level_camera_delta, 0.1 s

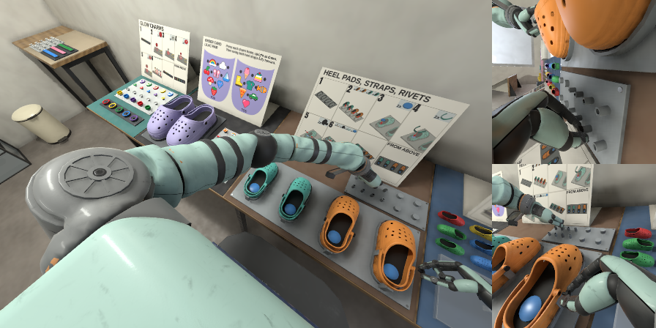R 436 546 16, -79 60 17, 40 29 87, 2, tips 13 30 105, 13 50 105, 6 37 56. L 417 576 301, 47 79 40, -65 0 76, 3, tips 13 -28 105, 13 -51 106, 6 -37 62. Base. Camera 595, -4 83 56, 100 5 0

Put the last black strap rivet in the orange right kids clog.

R500500500500500500498t501506499i500495498m500500501 L500500500500500500497t500495498i500504499m499500500 B500500500
